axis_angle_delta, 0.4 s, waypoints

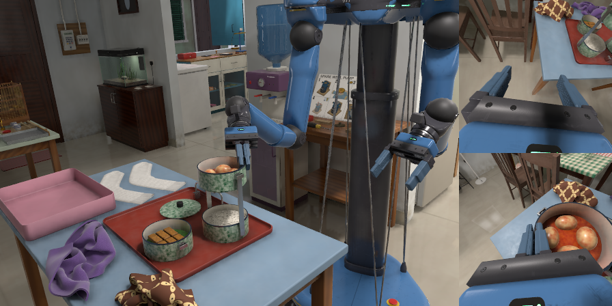R 576 -233 217, 72 44 -54, 54 -84 3, 7. L 493 142 199, 67 -41 -62, -52 -85 0, 94. Base. Camera 1466 227 598, -82 -47 -33, -47 88 -6

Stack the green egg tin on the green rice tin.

right position: -0.1 -0.1 -5.2; rotation: -0.76 -0.65 0.00 0.5; gripper: 0.0
left position: 0.0 0.0 0.0
